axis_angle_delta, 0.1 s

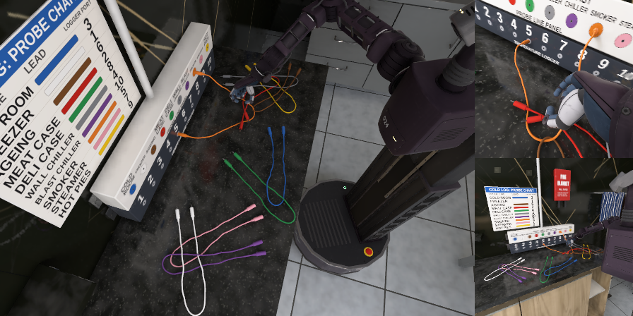R 511 -303 60, 13 40 -91, 95 -32 0, 13, tips 14 22 90, 14 58 92, 5 36 62, -8 34 56, -18 33 50. Base. Camera 609 410 903, -5 -49 -87, -99 15 -3

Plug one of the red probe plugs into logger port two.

position: 0.8 4.0 -0.8; thumb: 0.0 0.0 0.0; index: 0.0 0.0 0.0; middle: 0.0 0.1 -0.1; ring: 0.0 0.0 -0.1; little: 0.0 0.0 0.0
base: 0.0 0.0 0.0
